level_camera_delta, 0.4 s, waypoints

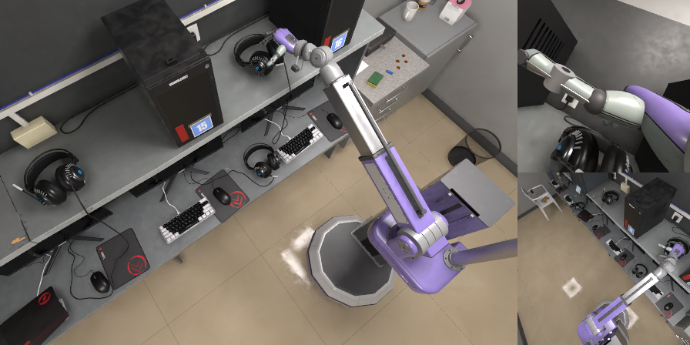R 23 888 888, -64 71 29, -49 -67 55, 42, tips 122 6 38, 22 67 123, 4 60 123, -13 63 120, -27 74 107. Camera 1603, 0 92 38, 100 0 0

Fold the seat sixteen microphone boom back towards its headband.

R472541541492498488501t500500500i500500500m500500500r500500500l501500500
